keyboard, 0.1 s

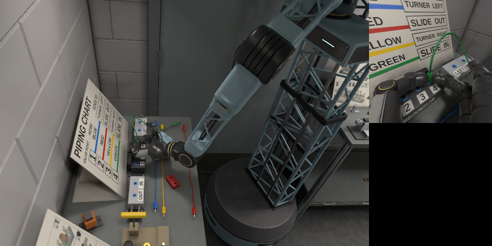R -119 892 806, -78 40 49, 53 -1 85, 6, tips 0 -17 158, 30 96 176, 0 12 160, -30 96 176. Camera 955, 6 68 73, 100 -9 0

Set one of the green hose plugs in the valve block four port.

> x6 thumb 0 -9 5 index 0 0 -1 middle 0 13 9 ring 0 1 -1
